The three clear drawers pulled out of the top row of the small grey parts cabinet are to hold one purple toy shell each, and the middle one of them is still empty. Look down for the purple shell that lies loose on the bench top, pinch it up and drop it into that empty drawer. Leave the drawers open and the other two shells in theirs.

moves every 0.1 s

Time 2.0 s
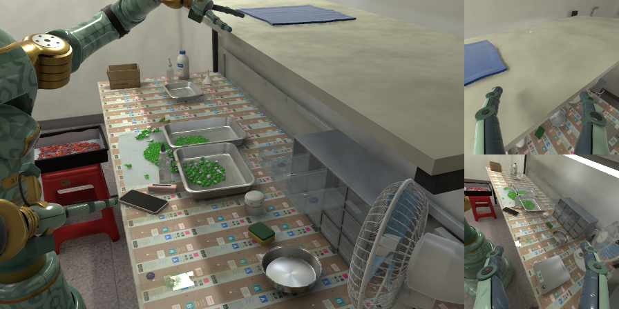C528 R450588367529543586594468485083t500451596i500549597e379594333 L503547481590538478471512405083t500550596i500451597e425556532

R499499500 L498499500
hold
hold
R498500500
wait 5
L497499499500501500500t500499500i500501500
L486495492501505502500t500496501i500506502
L474492484502509504500t500489503i500518504
L466495474502514506500t500496501i500505502
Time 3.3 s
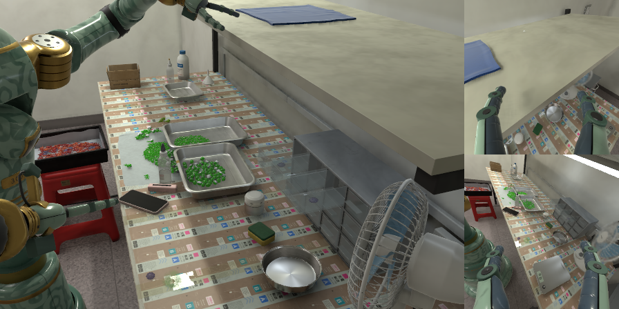C528 R450588367529543586594468485083t500451596i500549597e379594333 L498545477587541472464512407077t500545598i500457599e424556532

L463501466502516507500t500487502i500520502
L468514463503517507500t500503498i500496497
L475527464503517508500t500501498
L482538469502517508500t500502496i500492495
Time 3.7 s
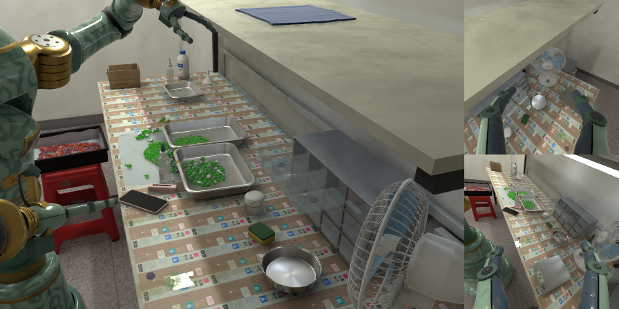C528 R450588367529543586594468485083t500450596i500549597e379594333 L485551462573551455442511419068t500541598i500463599e426557532

L486544475502518508500t500493500i500507500
L489548481502517508500t500498498i500501497
L491550484503517508500t500495500i500507500
L491552487503516507500t500484499i500523498
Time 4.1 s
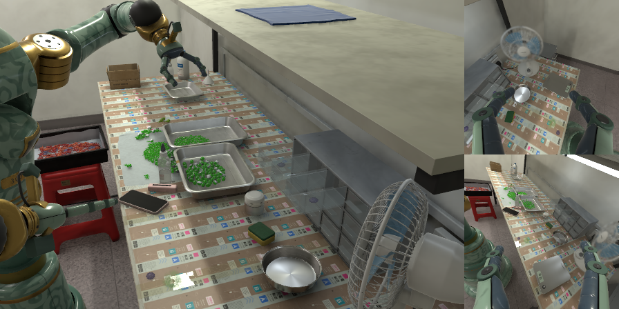C528 R449588367529543586594468485083t500451596i500549597e379594333 L480572453553561441423505437061t500537596i500465596e425556532

L491552489503513507500t500499495i500500494
L491552491504510507500t500502494
L490553493506508506500t500507494i500490493
L489553495507505505500t500502497i500498495
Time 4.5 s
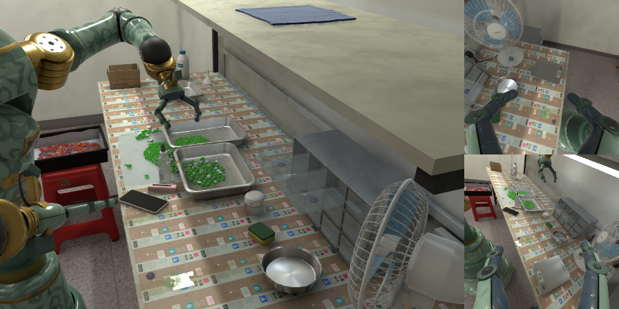C528 R450588367529543586594468485083t500451596i500549597e379594333 L476595449536569438413501451055t500534591i500468591e430558531

L489552496507502505500t500496495i500503495
L488553497507500505500t500497497i500504496
L488553498507499504500t500493496i500504497
L487552499508499504500t500497498i500504498
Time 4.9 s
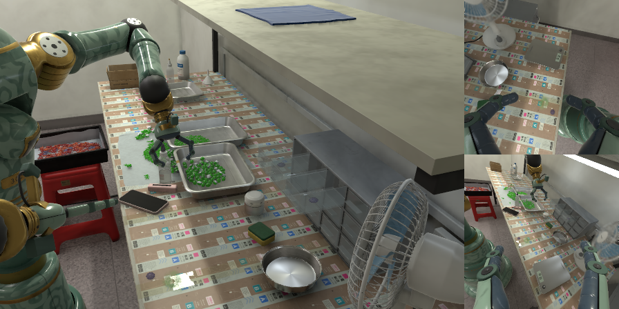C528 R450588367529543586594468485083t500450596i500549597e379594333 L471618447530578445412500452047t500530586i500472586e437565527

L486552500508500504500t500494498i500504499
L486552501508500504500t500495499i500504500
L485552502508499504500t500492498i500506498
L484552503508499504500t500498500i500502500
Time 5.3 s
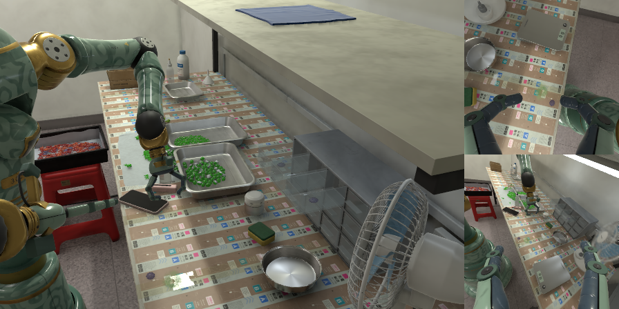C528 R450588367529543586594468485083t500451596i500549597e379594333 L466641448525585455413500451035t500523584i500477584e442577523

L483552504507500504500t500495499i500511496e509526486
L483551504507500504500t500502501i500499501e507527485
L483551505508499504500i500498501
L481551506508499505500
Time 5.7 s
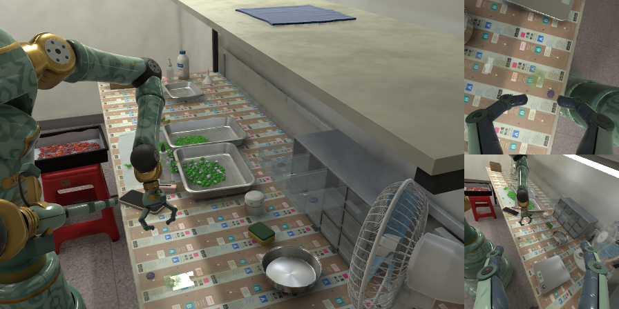C528 R450588367529543586594468485083t500451596i500549597e379594333 L459664450520591465413500451031t500522584i500480584e444589517

L480550506508500505500t500501500
L480547507507500504500
L481543507507499503500
L482535506506499503500
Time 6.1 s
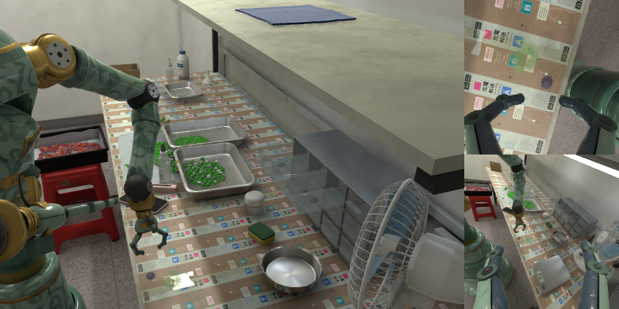C528 R450588367529543586594468485083t500451596i500549597e379594333 L451684453515596475413500450034t500523584i500478585e442601511

L485526505504500502500e498515489
L491514504502500501500e500507493
hold
hold
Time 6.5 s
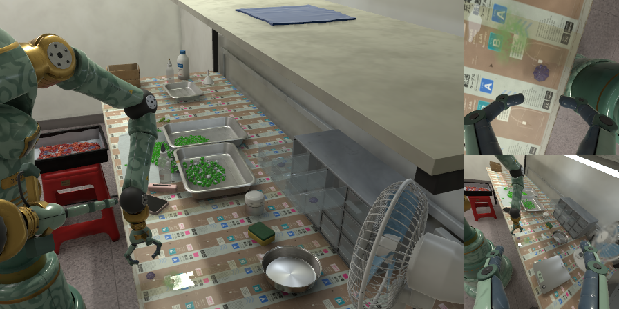C528 R450588367529543586594468485083t500450596i500549597e379594333 L447692455512597479413500450034t500523584i500478585e441605508

hold
hold
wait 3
L503506494506501504500
L507514489513502507500
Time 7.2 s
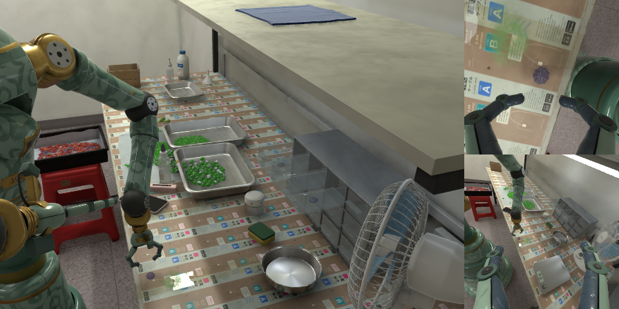C528 R449588367529543586594468485083t500450596i500549597e379594333 L448694453509598485413500451034t500523584i500478585e442606506

L508517489515503508500
L505517492513503507500
L502515496508502504500
L500511499
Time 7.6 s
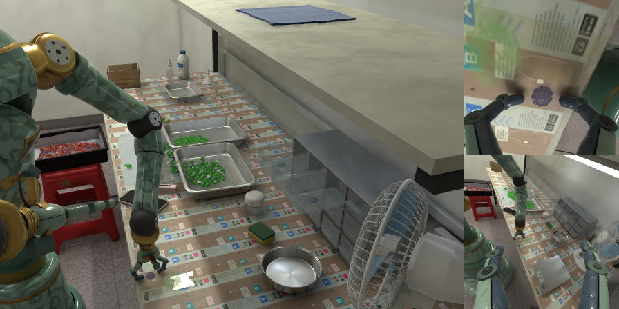C528 R450588367529543586594468485083t500451596i500549597e379594333 L450701450501600500411501454034t500523584i500478584e446611494

L499506500
hold
Lt500500502i500500502
R500499501
Li500500503
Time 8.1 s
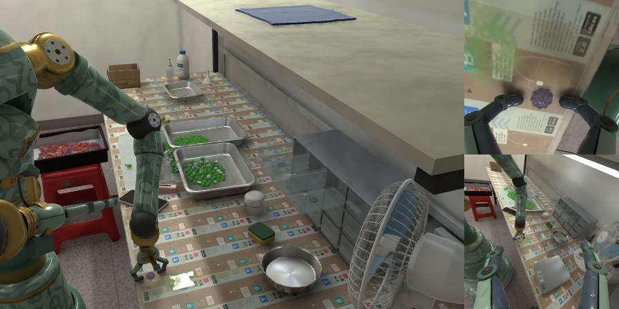C528 R449588367529543586594468485083t500450596i500549597e379594333 L450701450500600500411501454034t500523583i500477583e446612493

L500502501t500500503
L500501501t500496502i500504502
L499502501500500500500
Li500505501
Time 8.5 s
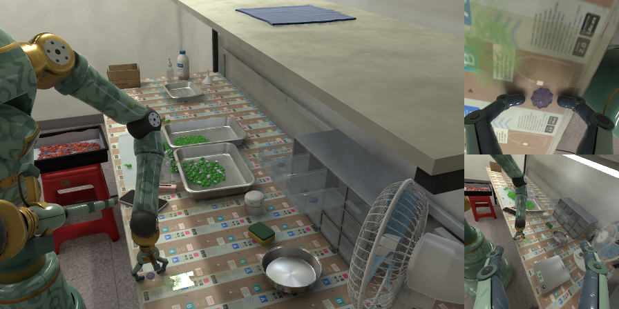C528 R450588367529543586594468485083t500451596i500549597e379594333 L450701450500600500411500454030t500521584i500479584e446612493

L499502501i500505501
hold
Lt500498501i500504501
Lt500503501i500504501
Li500504501
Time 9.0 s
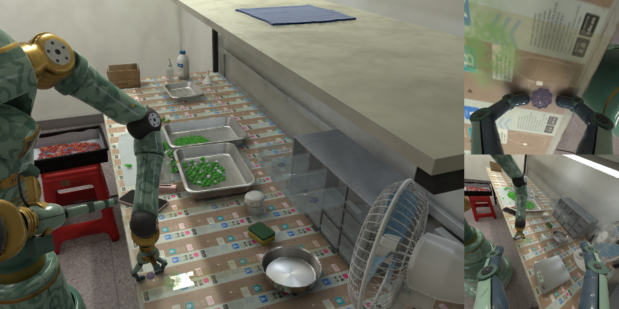C528 R450588367529543586594468485083t500451596i500549597e379594333 L450701450500600500411500454024t500519584i500484584e446612493

Lt500503501i500504501
Li500504501
Li500504501
Li500504501
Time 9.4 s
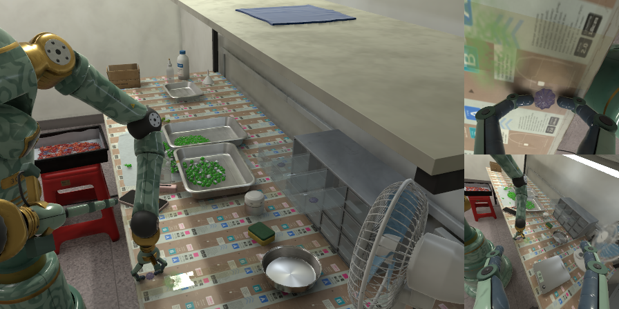C528 R450588367529543586594468485083t500450596i500549597e379594333 L450701450500600500411500454022t500521583i500488584e446612493

Lt500497501i500502500
Lt500494499i500505498
Lt500491499i500507497
Lt500495500i500504499
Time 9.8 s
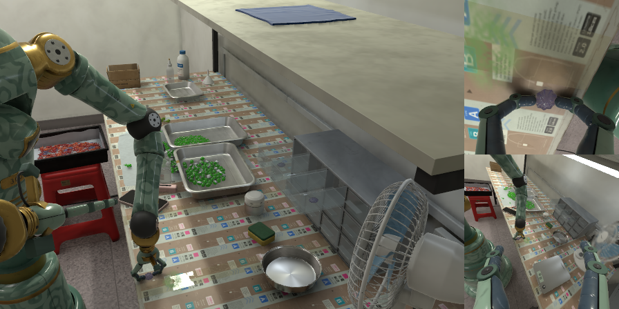C528 R449588367529543586594468485083t500450596i500549597e379594333 L450701450500600500411500454017t500518583i500490583e446612493

hold
Li500505498
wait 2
L500499501
L500496501
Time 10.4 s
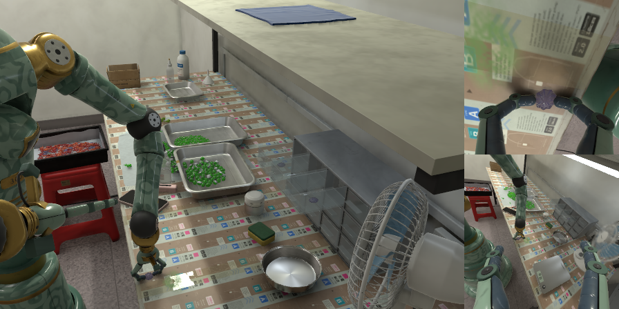C528 R450588367529543586594468485083t500451596i500549597e379594333 L450701450500600500411500454017t500517583i500489583e446612493

L499492501t500495499i500507497
L499489501t500494498i500508497
L499487501t500493497i500509496
L499485501i500510495
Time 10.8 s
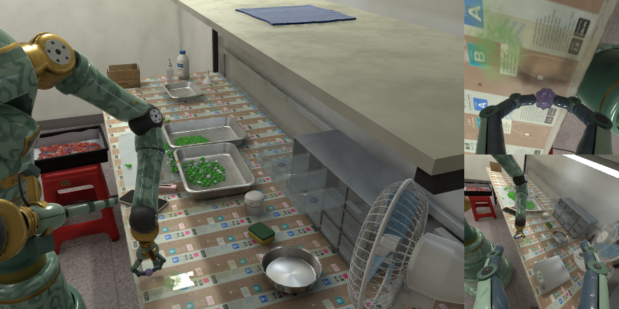C528 R450588367529543586594468485083t500451596i500549597e379594333 L450697450500600500411500454016t500517584i500490584e447610495

L499485500
L500486500
L499491500
L499496501
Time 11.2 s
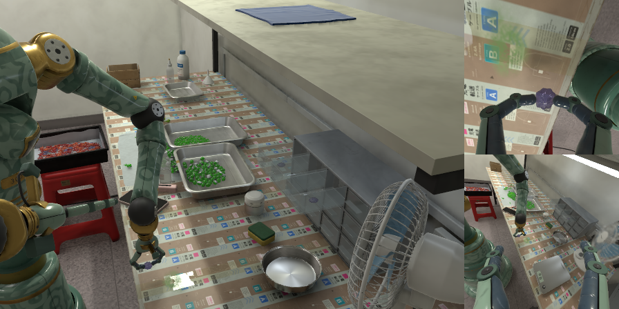C528 R450588367529543586594468485083t500451596i500549597e379594333 L450692450500600500411500454016t500517584i500490585e447607498

hold
hold
L502486502498494496500
L505472504496489492500t500494497i500508496e501485517
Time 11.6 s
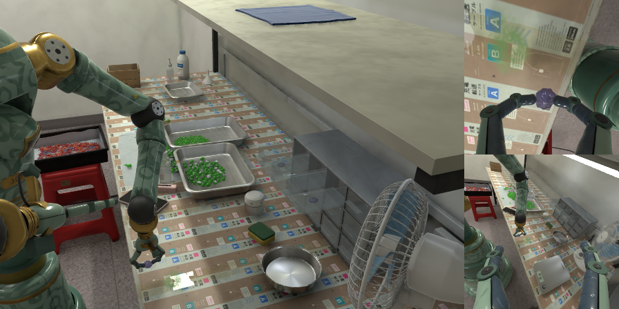C528 R450588367529543586594468485083t500451596i500549597e379594333 L450689450502600499413502451016t500517584i500490585e447606500

L510467507496486491500i500507496
L515469510496485490500t500495498
L521472513496485489500i500507497
L524475514495485489500
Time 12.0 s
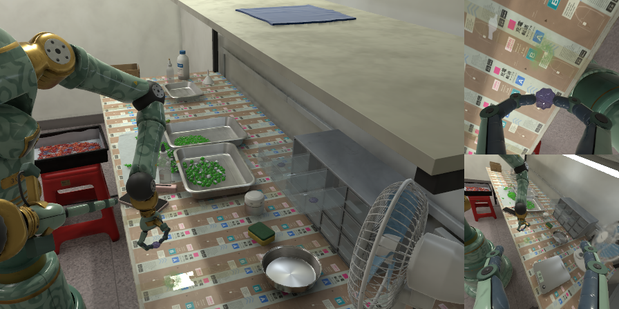C528 R450588367529543586594468485083t500451596i500549597e379594333 L456678453516599495424509435016t500517584i500490585e447598508

L526477515495485490500i500506497
L527479516495485490500t500496498
L527480516496485489500
L527480516496485489500
